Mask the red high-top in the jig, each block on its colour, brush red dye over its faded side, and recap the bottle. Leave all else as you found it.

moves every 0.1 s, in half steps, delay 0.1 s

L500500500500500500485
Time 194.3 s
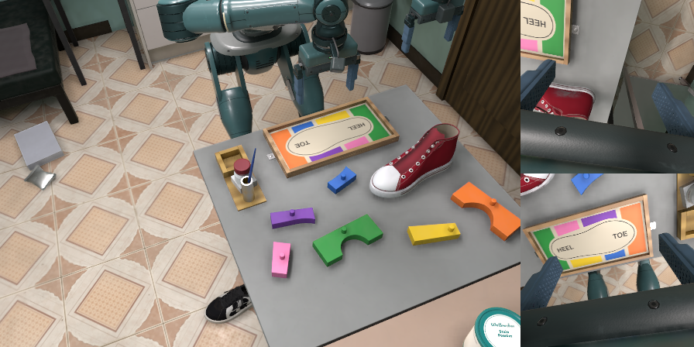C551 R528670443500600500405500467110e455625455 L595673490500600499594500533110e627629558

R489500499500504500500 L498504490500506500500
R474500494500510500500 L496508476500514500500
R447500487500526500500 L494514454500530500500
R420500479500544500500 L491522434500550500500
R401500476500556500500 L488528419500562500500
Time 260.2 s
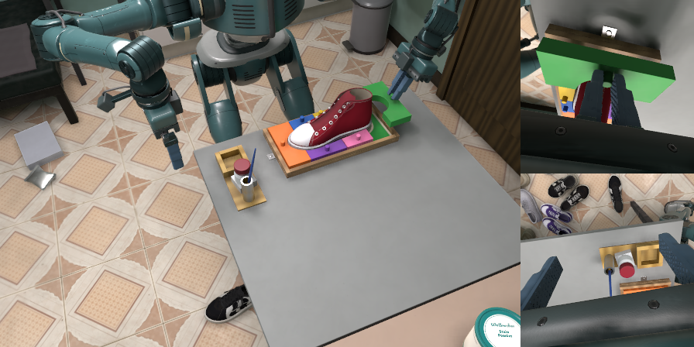C551 R445670408500600500457500590110e388632454 L578708482460590484536499407011e620650563

L465516490e503498472
L478508493e503496479
L491502496e501498489
L498500499e501500496
hold
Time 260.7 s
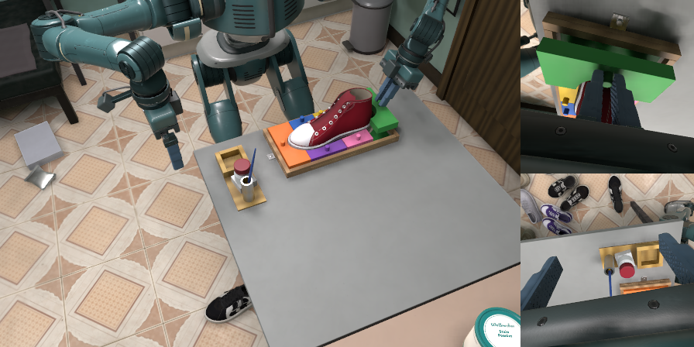C551 R445670407500600500457500590110e388632454 L571711481460590484536500407011e621650558

hold
L495506497
L492512492498500500500
L492516494
L495516497
L498516499
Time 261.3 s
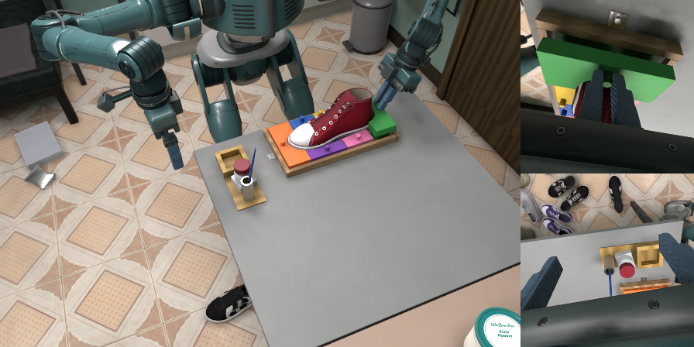C551 R445670407500600500457500590110e388632454 L570714480460590484536499407011e621651557

L500518500
L500518502
L500518500
L500510500
hold
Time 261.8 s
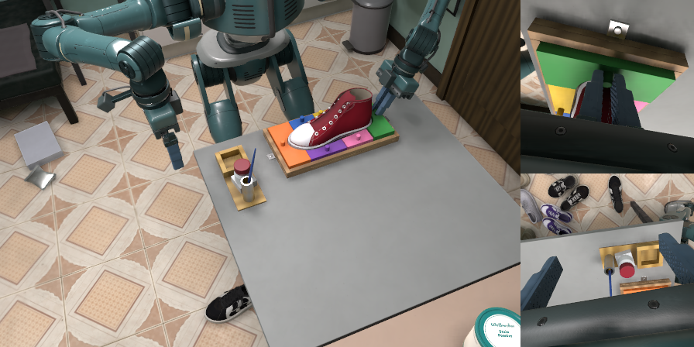C551 R445670408500600500457500590110e388632454 L569719479460590483536499407011e621652556

hold
hold
L500500500500500500519
hold
hold
hold
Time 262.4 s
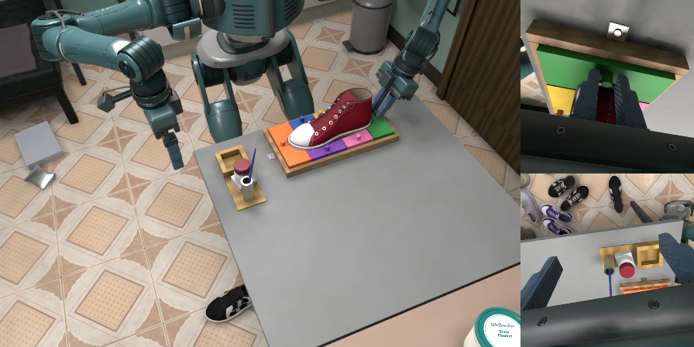C551 R445670407500600500457500590110e388632454 L569719480460590483536499407019e621652556

hold
hold
L500494500
L500482500
L502458500
L502428500
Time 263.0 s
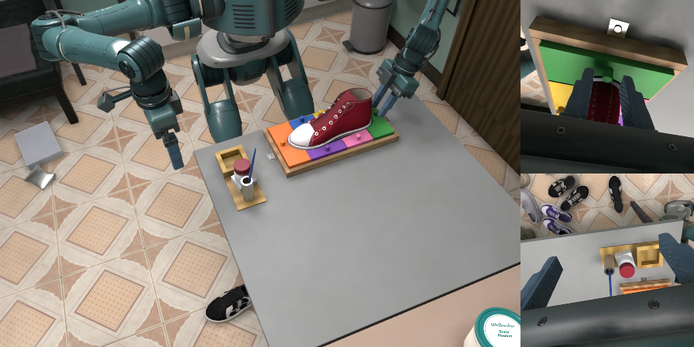C551 R445670407500600500457500590110e388632454 L570716480460590483536499407030e621652556

L502404500
L500390500
L500398500e499472502
L500426500
L500456500
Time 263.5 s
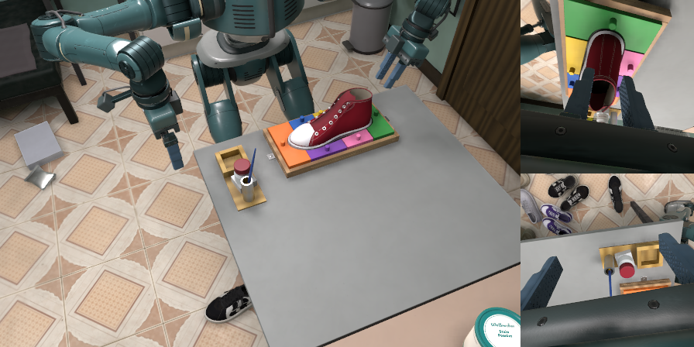C551 R445670408500600500457500590110e388632454 L570691480460590483536499407030e621646558

L500482500
hold
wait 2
B499500500
B492495499
B480488499
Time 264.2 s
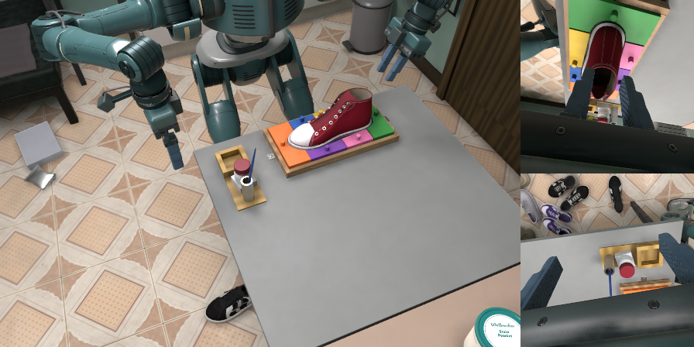C551 R445670408500600500457500590110e388632454 L570687480460590484536499407030e620645558

B467480498
B458475498
B456475498
B462478498
B473484498
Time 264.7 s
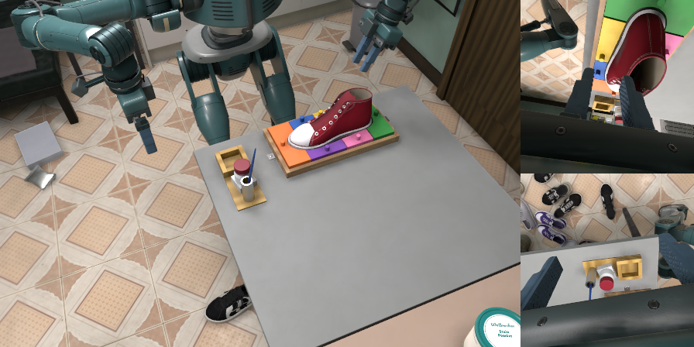C551 R428670420500600500457500590110e372632467 L553687492460590484536499407030e605645569

B488493499
hold
hold
hold
hold
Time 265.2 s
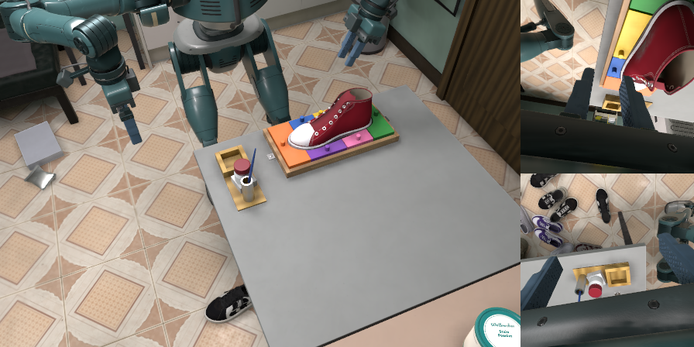C551 R421670426500600500457500590110e365632472 L547687497460590484535499406030e598645574

hold
R516510500500510500460 L519498501502500493500
R537520501500522500460 L540496504507500486500
R567538504500542500460 L574494506512500472500
R590550506500560500460 L599492508515500461500
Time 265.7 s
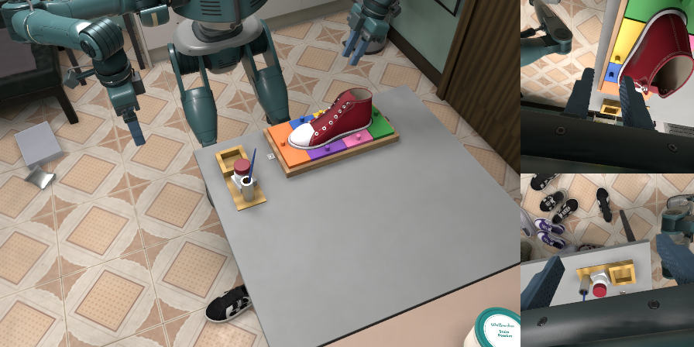C551 R425672426500600500465500594100e367632471 L551687497465593486535499406030e598645574

R602558505500572500466 L612490509516500459500
R609562505500580500500e576496458 L610488511517500461500
R613564504500584500500e585496460 L585490509512500472500
R613562504500584498500e592502462 L555494505506500484500
R611560505500576498500e593510468 L527498501
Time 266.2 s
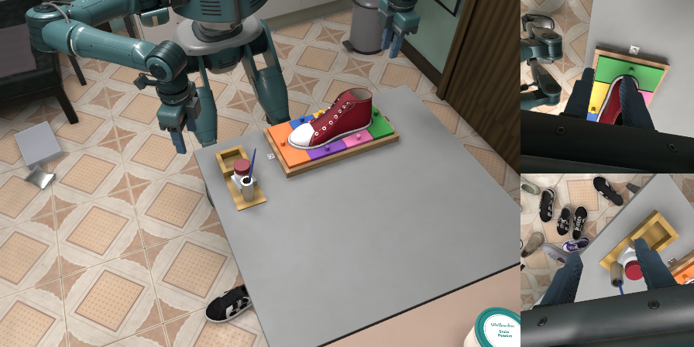C551 R449686427499600500523500597060e386631460 L576684499495600498535500406030e598642572

R604558504500566498500e593514474 L508498500501500496500
R583548504500546498500
R561534503500526500500 L498500500
R531518500500512500500
hold
